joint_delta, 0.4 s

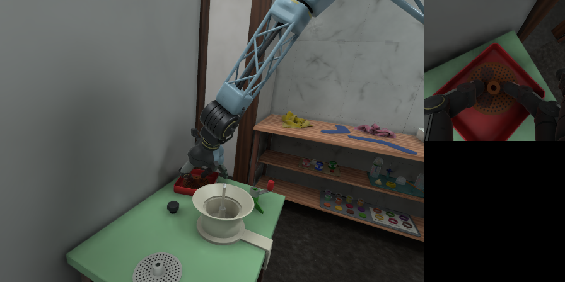R joints -11 46 13 107 91 -24 17, 788 196 836, 48 -11 -87, -13 -99 6, 31, tips 0 -29 175, 30 103 172, 0 26 178, -30 104 172. Torso joints 507. Base. Camera 220 613 1216, 73 -60 -33, -62 -78 6

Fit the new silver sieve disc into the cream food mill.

R503494504500513498486507t500497501i500520485m500504501r500520486 B500500500
